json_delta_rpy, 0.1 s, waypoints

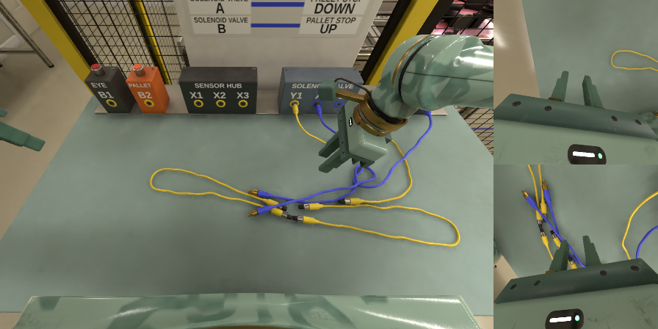R 395 -163 107, 5 26 -97, 98 -19 0, 28. L 386 386 178, 24 -7 -97, -27 -96 0, 28. Base. Head 0 57. Camera 159 0 453, 54 0 -84, 0 -100 0

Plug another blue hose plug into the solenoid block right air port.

{"right": {"position": {"x": -62.9, "y": 107.5, "z": -13.5}, "rotation": {"roll": 0.2, "pitch": -0.1, "yaw": 24.7}}, "left": {"position": {"x": 0.6, "y": -0.4, "z": 0.5}, "rotation": {"roll": 0.1, "pitch": 0.5, "yaw": 0.5}}, "base": {"forward": 0.2, "left": -0.1, "turn_left": 0.0}, "head": {"pan": 0.0, "tilt": -0.1}}
